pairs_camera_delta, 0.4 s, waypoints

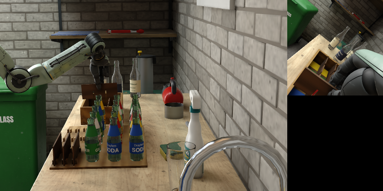R -205 -48 2054, 6 93 36, 2 -37 93, 0, tips 19 48 148, 30 66 150, 8 66 149, -13 52 67. Base. Camera 1466, -1 -98 -22

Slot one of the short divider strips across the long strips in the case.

position x=+7 y=+8 z=+5 rotation rx=-0.3 ry=-3.2 rz=-1.1 thumb thumb_x=+3 thumb_y=+22 thumb_z=-9 index index_x=-1 index_y=-9 index_z=-4 middle middle_x=-1 middle_y=-10 middle_z=-5 ring ring_x=+0 ring_y=+0 ring_z=+0 | base forward=+0 left=+0 turn_left=+0.0
